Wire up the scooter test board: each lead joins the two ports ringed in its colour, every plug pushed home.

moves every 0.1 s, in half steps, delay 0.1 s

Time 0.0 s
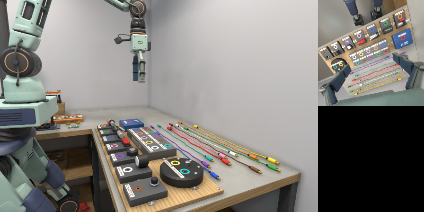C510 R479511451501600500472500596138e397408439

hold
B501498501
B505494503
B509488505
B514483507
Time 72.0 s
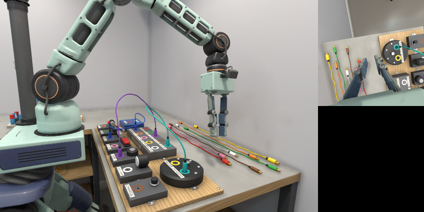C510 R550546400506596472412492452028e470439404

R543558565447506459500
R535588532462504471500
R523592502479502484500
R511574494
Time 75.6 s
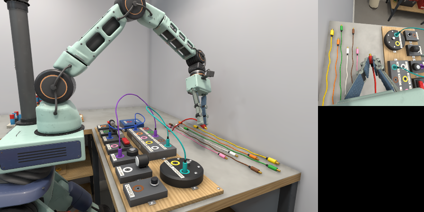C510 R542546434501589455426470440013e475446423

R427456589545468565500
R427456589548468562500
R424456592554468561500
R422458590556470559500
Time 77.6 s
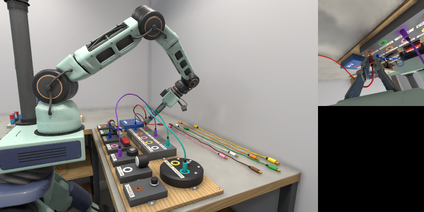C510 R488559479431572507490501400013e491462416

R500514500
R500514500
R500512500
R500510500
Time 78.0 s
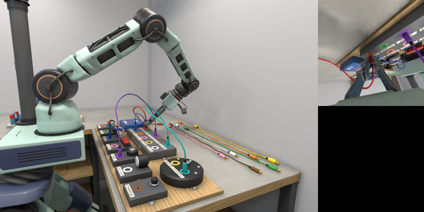C510 R488562479431572507490501400013e492463416

R500510500
hold
hold
R500516500
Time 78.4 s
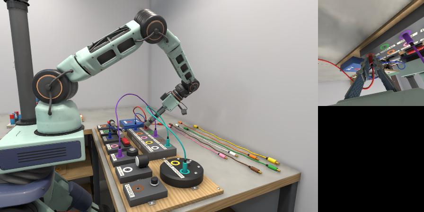C510 R488563479430571507490501400013e492464416

R500524500
R500526500
R500528500
hold
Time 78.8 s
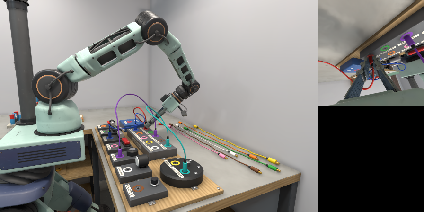C510 R488564479430571507490501400013e493465417

hold
hold
hold
hold
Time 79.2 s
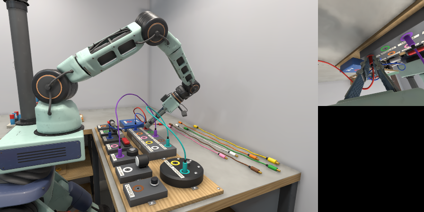C510 R488564479430571507490501400013e493466417

hold
hold
R498510500
R498500500
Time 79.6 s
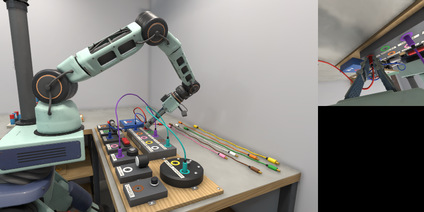C510 R488564479430571507490501400013e493466417

R498498500
hold
hold
R500498500500500500514
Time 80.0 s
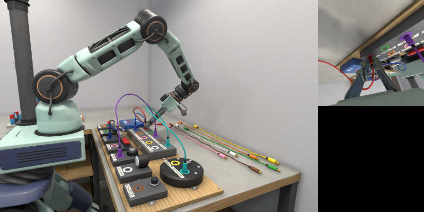C510 R488564479431572507490501400013e492464416

hold
hold
hold
R512490500
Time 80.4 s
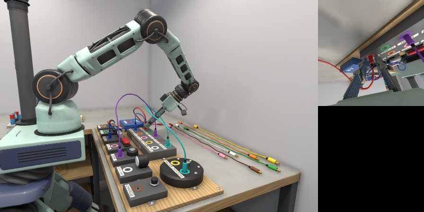C510 R488564479431572507490501400028e492464416

R530472498
R551448502502500498500
R568426516503498493500
R560432546507496472500
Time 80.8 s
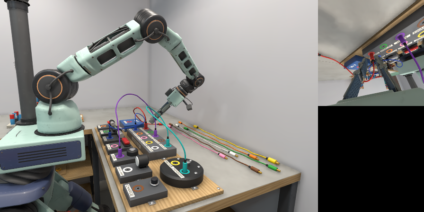C510 R496555479432573508490502400028e492464416

R529458586513492442500
R499478610516488422500
R487490612514486412500
R485498603512486412500
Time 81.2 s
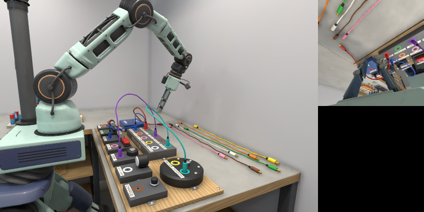C510 R501547498468594512500513401028e480451421

R485498592511486417500
R484500589507486421500
R485506580505488428500
R486512574504490434500
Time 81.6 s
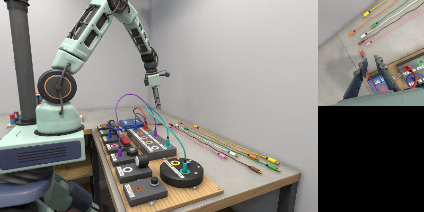C510 R498547517525595517518513403028e456437432

R491520571503490438500e431514585
R502554563499490443500e452542601
R512590553499492451500
R511592535500494469500
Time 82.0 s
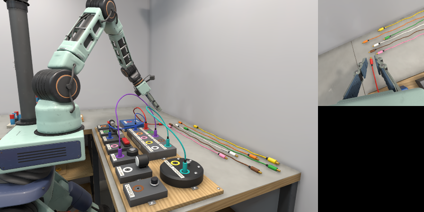C510 R498555531561577520528503404028e442441450

R507574515
R504544501
R502522500
R500510500
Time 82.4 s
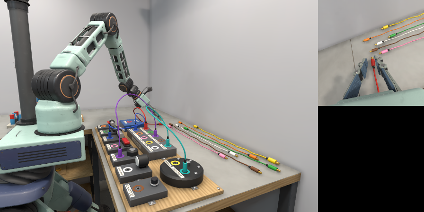C510 R500568534568570522530501405028e440451464

hold
hold
hold
R500512498500508500495
R500522498500514500500
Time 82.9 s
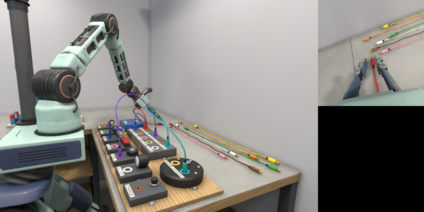C510 R500569534567571522530501405028e440452464

R498530500500512500500
R500528500
R500522498500502500500
R500514500
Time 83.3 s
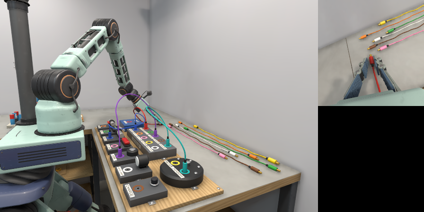C510 R500574534569571517523501403023e441456469

R498508500
hold
hold
R500504500500500500477
hold
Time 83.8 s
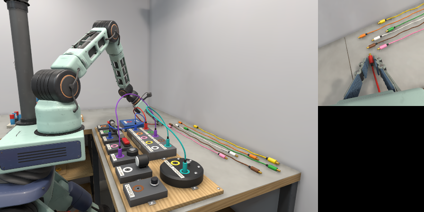C510 R500576534569570517522501403023e441458470

hold
R498504502500500502500
hold
hold
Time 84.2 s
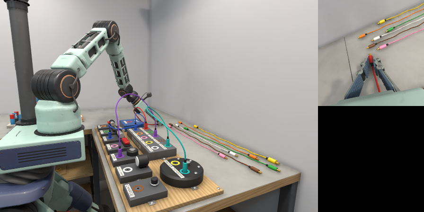C510 R500576534569570516522501402015e441458470

hold
hold
hold
hold
R498478502
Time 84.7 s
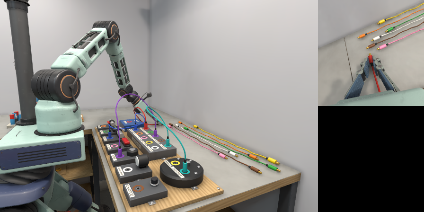C510 R500576534569570516522501402014e441458470

R496450501501498504500
R492416491499500516500
R484404483494502532500
R474416472490504553500
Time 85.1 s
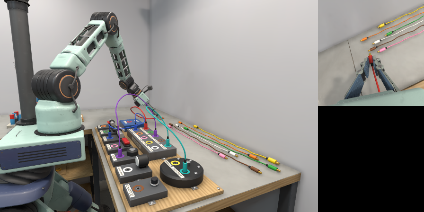C510 R498563533563576516522502402014e441451463

R463436464486504568500
R458454463488502576500
R454462464488502578500
R452466464486502578500
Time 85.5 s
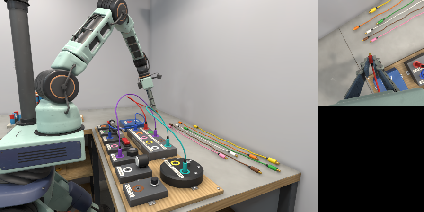C510 R491550525521598507518503402014e454443445

R452466462486502576500
R452468462486502576500
R449470459484502576500
R440478454484502574500
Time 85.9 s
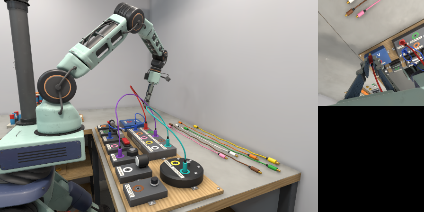C510 R480543517466594497516502401014e471451440

R432492452486502568500
R429530461491500547500
R441568477494500523500
R457572490
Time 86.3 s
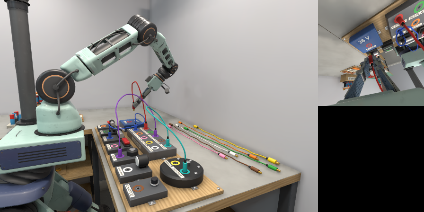C510 R467546508432573490515500401014e483463439

R479556496
R491532498
R498516498
R500506500
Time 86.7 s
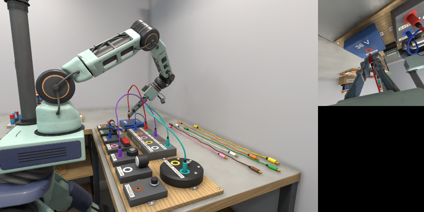C510 R462556507431572490514499401014e485467440

hold
hold
hold
R502508498
R502518498
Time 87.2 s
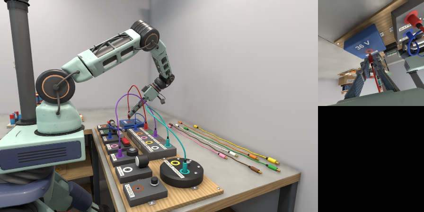C510 R462556507431572490514499401014e485467440

R502518500
R500514502
R500512500
R500512498
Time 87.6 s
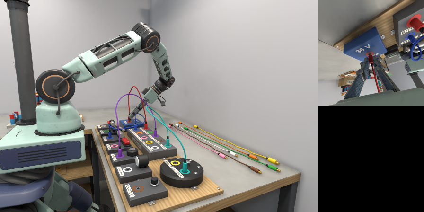C510 R463560507431572490514499401014e486469441

R500510498
hold
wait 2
R500514498
R500522498
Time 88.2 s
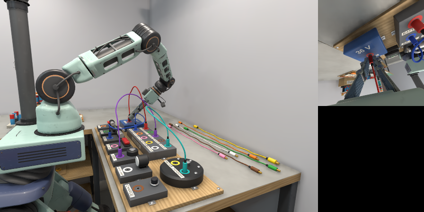C510 R463561507431571490514500401014e487470441

R500524498
R500522498
hold
hold
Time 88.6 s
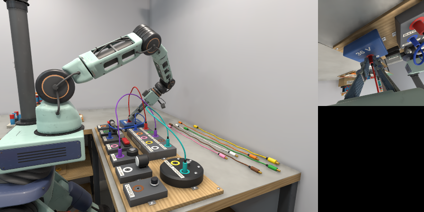C510 R463562507430571490514500401014e487471441

hold
R500510498
R500500498
R500498498
hold
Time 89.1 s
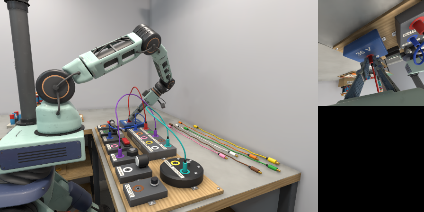C510 R463562507431571490514500401014e487471441

hold
hold
R500498498498498500511
hold
R500498500500500500500
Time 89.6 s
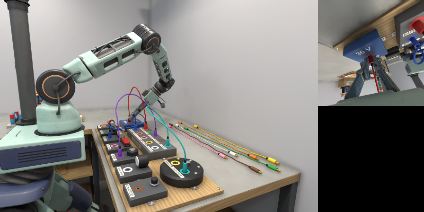C510 R463562507431572489515499401019e487470441

R500500500
R511490502
R529472505
R553452502
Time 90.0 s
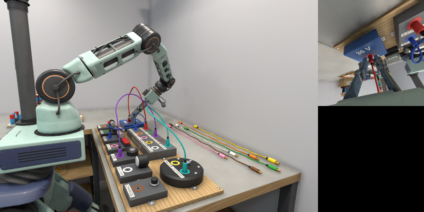C510 R464560507431572489515499401025e487470441

R578436495498500498500
R597442475491504494500
R602460448483506487500
R600478428473512477500
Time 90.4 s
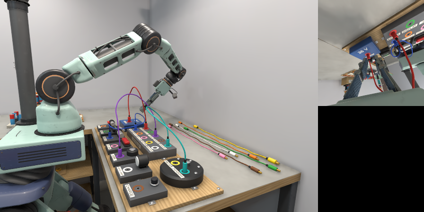C510 R482548504434574488512495401025e487470440

R598490416461518465500
R594496415455522456500
R591500413451524448500
R591500409450528442500
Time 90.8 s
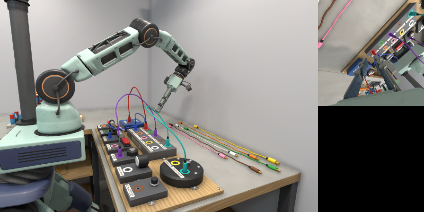C510 R503546487452584474493467406025e485465438

R589500412454528440500
R587500414457528437500
R587502414461528434500
R589502412465528431500
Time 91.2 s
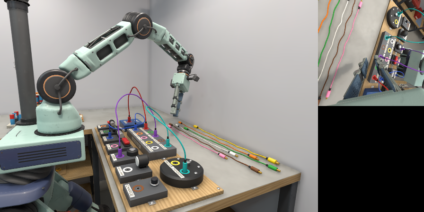C510 R522546468483586453454451426025e479458439

R587502412468528431500
R587506412470526428500
R585508414474522430500
R583518413479518435500
